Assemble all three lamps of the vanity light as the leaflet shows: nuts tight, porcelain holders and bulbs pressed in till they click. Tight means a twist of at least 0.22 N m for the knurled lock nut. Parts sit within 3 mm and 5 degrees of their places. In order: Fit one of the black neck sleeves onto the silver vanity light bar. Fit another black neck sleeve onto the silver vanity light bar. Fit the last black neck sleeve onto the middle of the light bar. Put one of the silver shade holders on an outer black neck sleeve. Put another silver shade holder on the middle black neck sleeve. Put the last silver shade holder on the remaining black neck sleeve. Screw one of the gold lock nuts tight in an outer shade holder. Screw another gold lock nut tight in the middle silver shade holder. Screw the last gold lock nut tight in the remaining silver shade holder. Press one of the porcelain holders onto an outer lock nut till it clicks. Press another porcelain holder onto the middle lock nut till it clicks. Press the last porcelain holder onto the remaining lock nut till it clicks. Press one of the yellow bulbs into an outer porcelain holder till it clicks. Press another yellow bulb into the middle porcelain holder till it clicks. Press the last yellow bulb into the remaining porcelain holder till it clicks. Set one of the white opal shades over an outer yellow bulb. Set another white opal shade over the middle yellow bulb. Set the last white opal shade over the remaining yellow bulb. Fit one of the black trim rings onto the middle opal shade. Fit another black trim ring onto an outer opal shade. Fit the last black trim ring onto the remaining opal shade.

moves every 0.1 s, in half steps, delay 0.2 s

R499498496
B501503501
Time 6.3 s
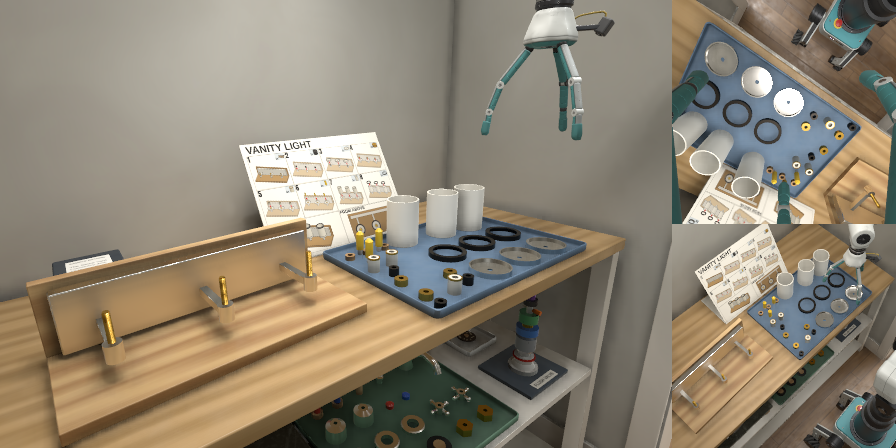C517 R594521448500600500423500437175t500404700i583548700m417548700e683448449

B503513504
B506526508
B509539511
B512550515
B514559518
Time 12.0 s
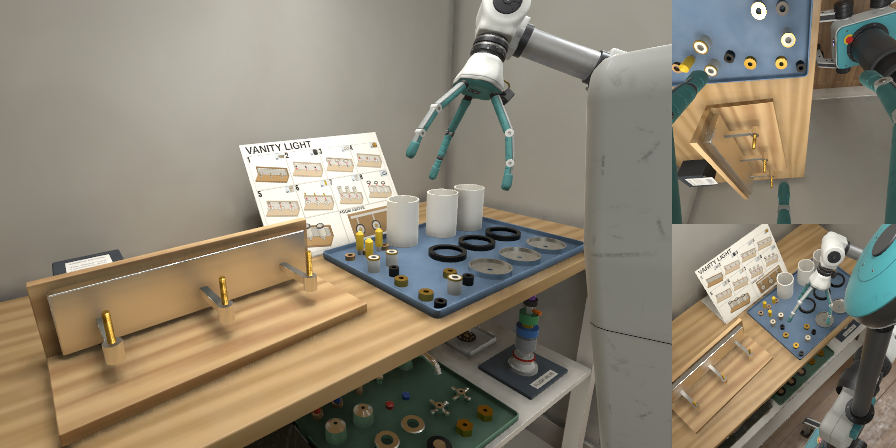C517 R545536428467590473516477404175t500404700i583548700m417548700e644514435

R437506454520432509500e428488541
R439504452521432507500e425482539
R444502455523436504500e423476535
R450500456523440502500e422470531
R454496459524442500500e428468529
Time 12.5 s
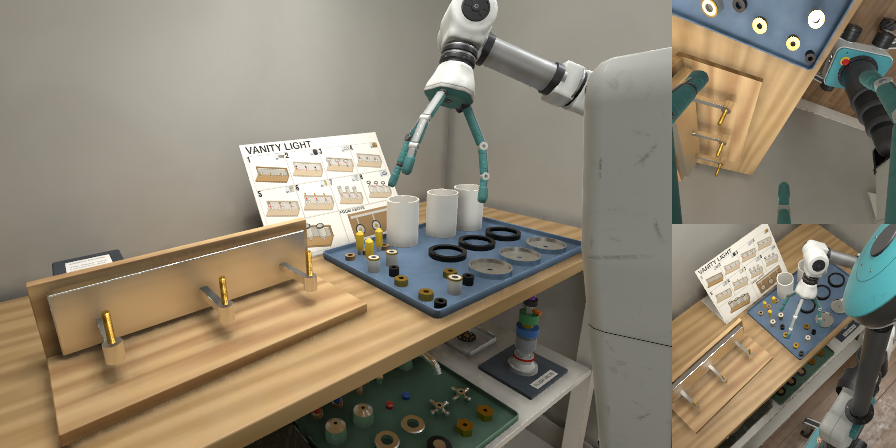C517 R534539420475592470556488418175t500404700i583548700m417548700e629513444

R459496464524446500500e431460522
R466494467524448498500e436454517
R471494472526452496500e439450512
R476492476525454494500e445448509
R478492479523458494500e454450506
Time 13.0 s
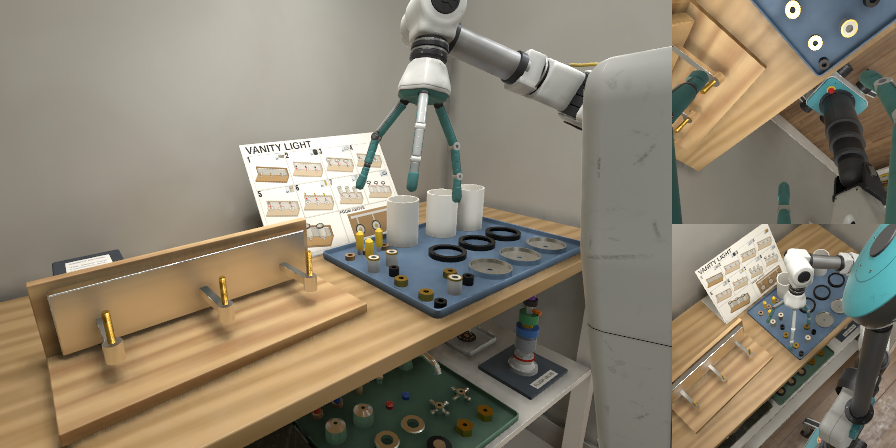C517 R526539414485596477583499444175t500404700i583548700m417548700e614505449

R483492483521462494500
R485492486521468492500
R490492490519472493500
R490492491519474493500
R493492493515478493500
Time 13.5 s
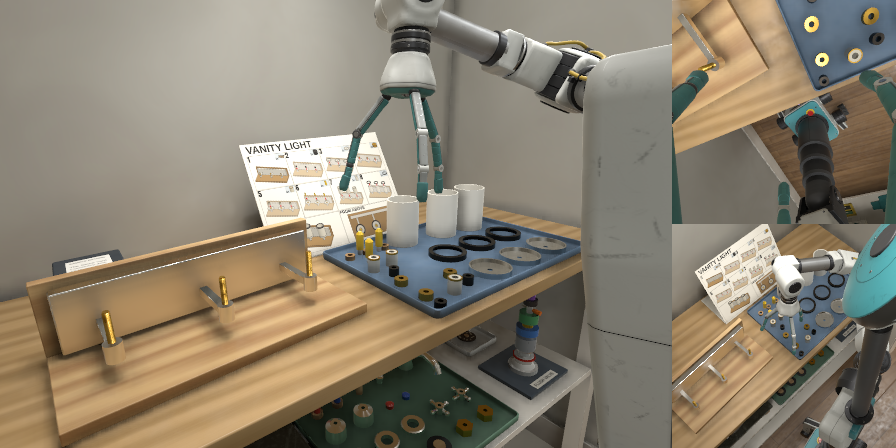C517 R523539412494599489595502468175t500404700i583548700m417548700e603497450

R495494495513482496500
R497494494511486496500
R497496496510490496500e514448487
R499496496506492497500
R499496496
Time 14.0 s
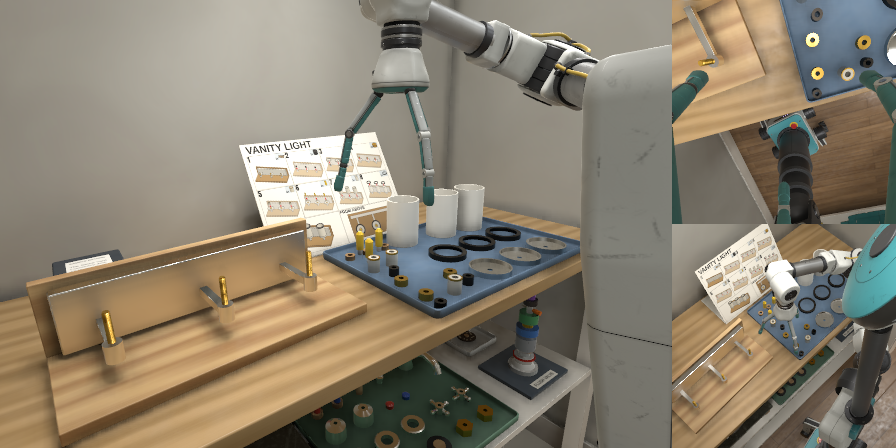C517 R522538412499600498598501481175t500404700i583548700m417548700e597493450

hold
hold
hold
hold
hold
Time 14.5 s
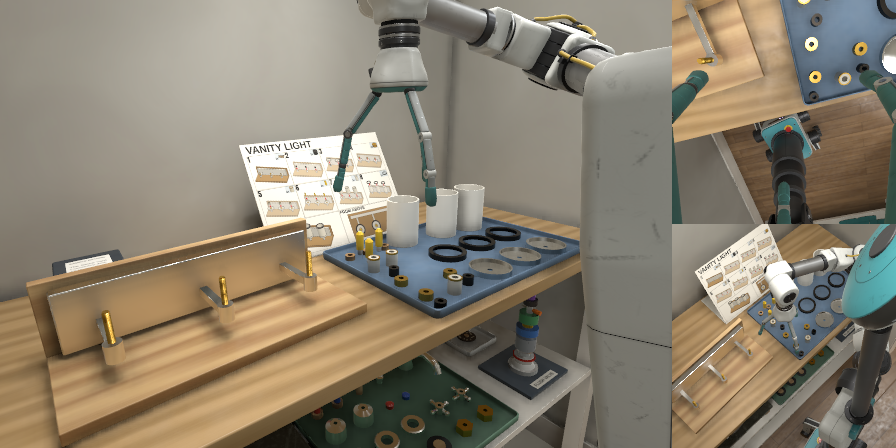C517 R522538412500600500599500483175t500404700i583548700m417548700e599488449

hold
R499496494
hold
hold
R499496494
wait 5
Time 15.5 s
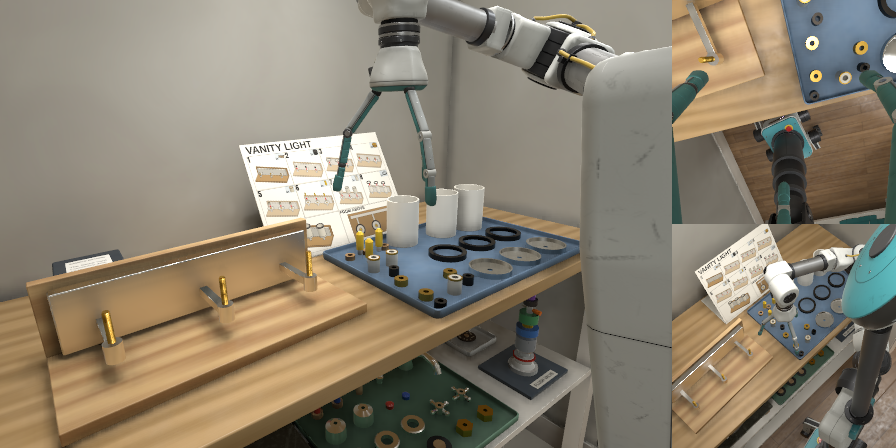C517 R522537411500600500599500483175t500404700i583548700m417548700e599488449

R500500498
Re510496498
hold
Re516486497
hold
Re515480495
R501500496e515480495
Re515476495
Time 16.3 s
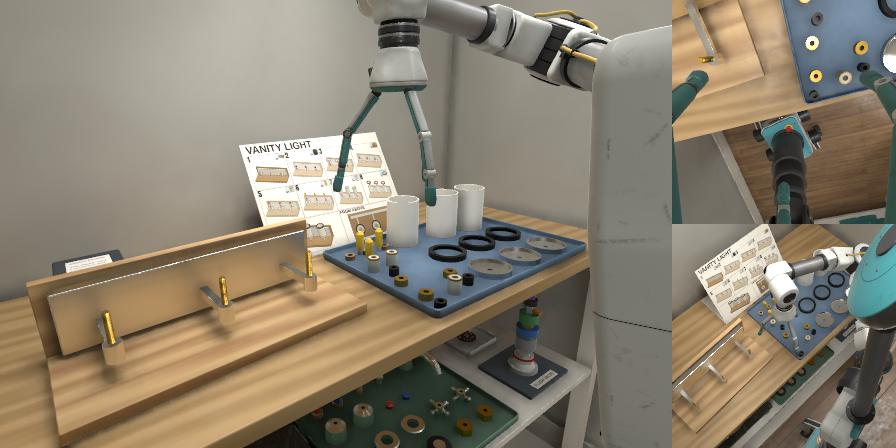C517 R522537412500600500599500483175t500404700i583548700m417548700e600485448

Re515476495
Re515474495
Re515472495
Re515470495
Re513470496
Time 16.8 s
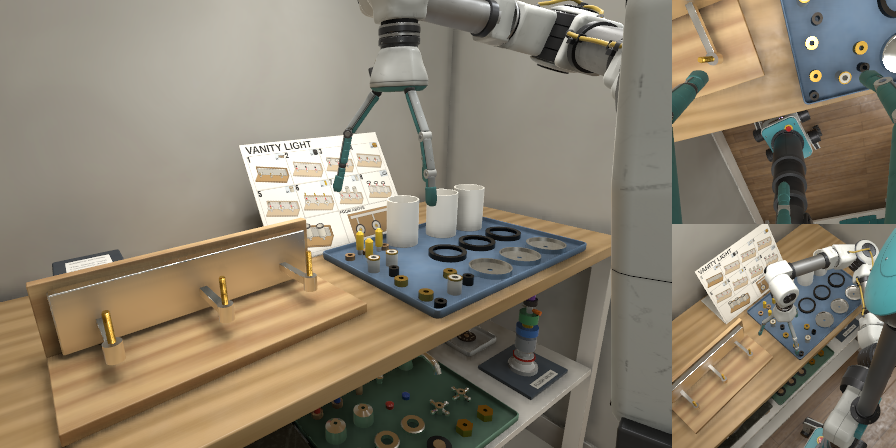C517 R522538411500600499599500483175t500404700i583548700m417548700e601479447

Re514470498
Re514468498
Re514464498
Re512462498
Re512462498
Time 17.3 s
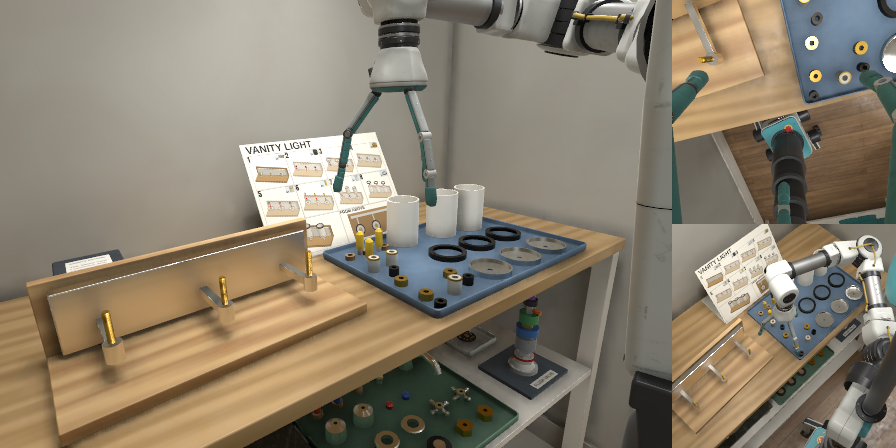C517 R522537412500600499599500483175t500404700i583548700m417548700e603473446

Re510460498
Re510460498
Re510460498
Re508464499
Re506468499
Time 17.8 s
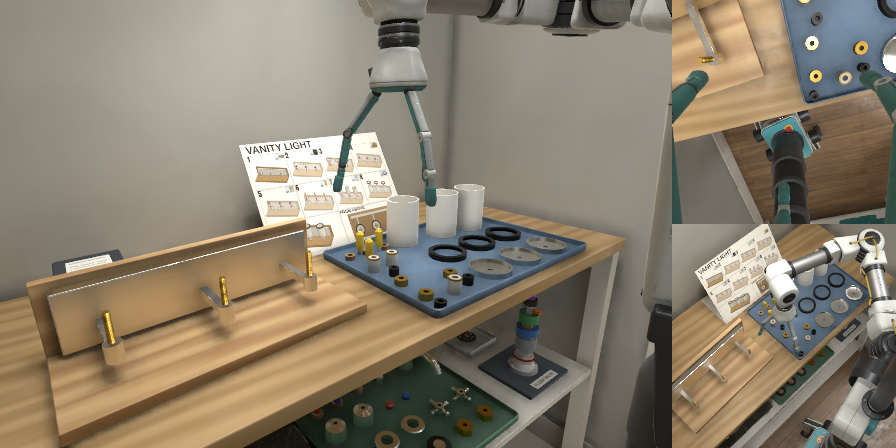C517 R522538411500600499599500483175t500404700i583548700m417548700e603465446

Re506466499
Re506468501
Re504468499
Re504466501
Re502464500
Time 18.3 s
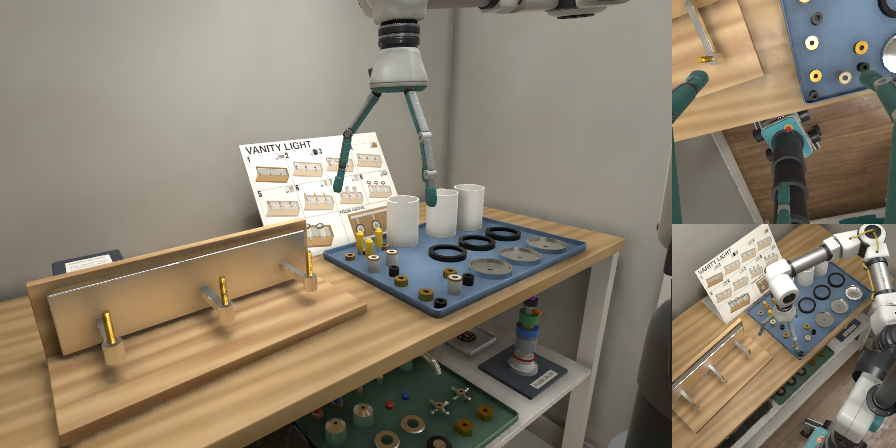C517 R522538412500600500599500483175t500404700i583548700m417548700e603458446

Re502464500
Re502468500
R499496496
Re504478501
hold
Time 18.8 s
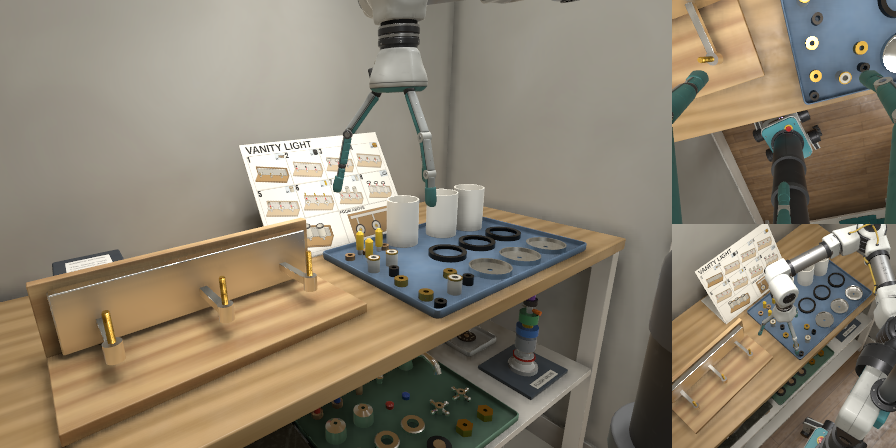C517 R522538411500600499599500483175t500404700i583548700m417548700e602451446

Re504484499
R502496498e508488501
R502496498e506490499
Re506492499
hold
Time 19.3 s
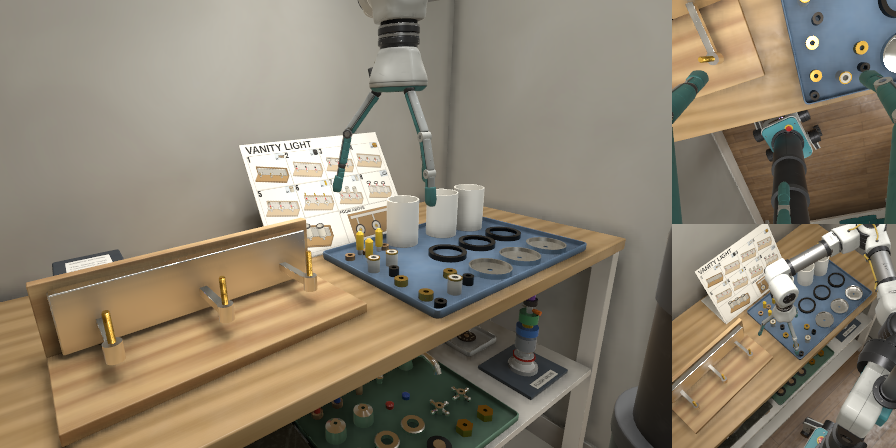C517 R522537411500600499599500483175t500404700i583548700m417548700e601448446

hold
hold
R500488502500510500500t500502500i498499500m502499500
R502484510500522500500t500508500i493496500m507496500
R502492526502534500500t500512500i490494500m510494500
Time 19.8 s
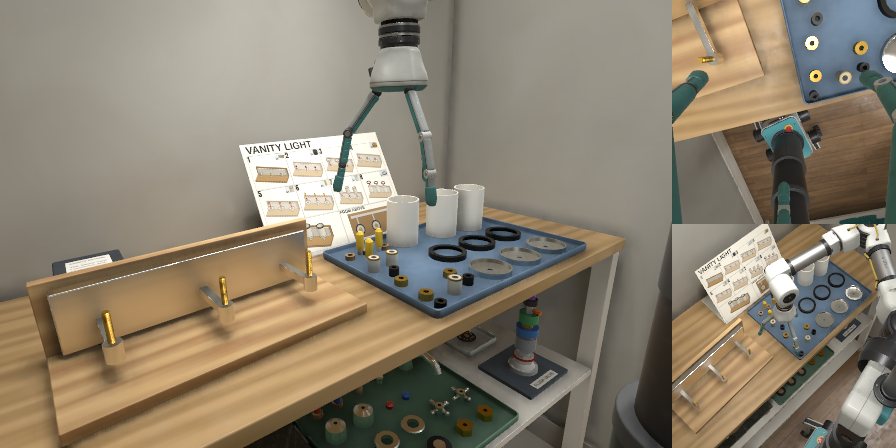C517 R522537412500600500598500483175t500404700i583548700m417548700e601447446

R504508538502540500500t500511500i490494500m510494500
R506526548502540500500t500511500i491495500m510495500
R507536552500540500500t500511500i490495500m510495500
R507542554500536500500t500511500i491495500m509495500
R507546552500534500500t500511500i491495500m509494500
